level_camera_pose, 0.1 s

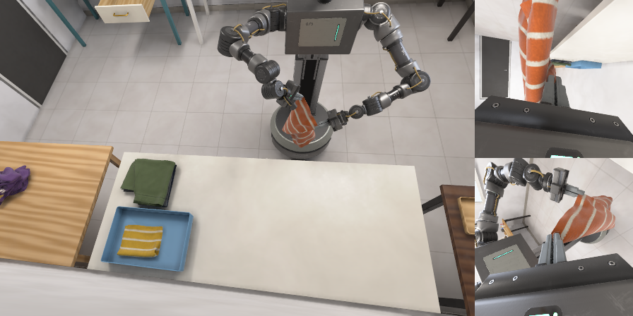R 169 1045 798, 62 71 32, -52 69 -50, 2. L 280 1288 774, -91 40 -12, 8 -13 -99, 2. Base. Camera 2270, -11 90 43, 99 12 0
R542761449562571532448569450002 L570822443409540488508487401002 B500500500

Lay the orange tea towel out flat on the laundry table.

R541763450564572528443568455000 L574820443414551489505487401000
